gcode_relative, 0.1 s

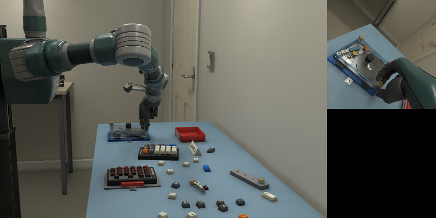R 439 63 903, 0 0 -100, -12 99 0, 13, tips 15 33 124, 24 61 125, 6 60 125, -10 40 66, -21 39 59. Base. Camera 297 -1285 1246, 15 97 -20, 99 -15 1

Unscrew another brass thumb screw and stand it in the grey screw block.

G91 G1 X0.2 Y0.0 Z-0.4 A0.1 B0.0 C2.9 S5.6
M100 (index) 0.0 -1.0 0.0
M100 (middle) 0.5 1.5 0.1
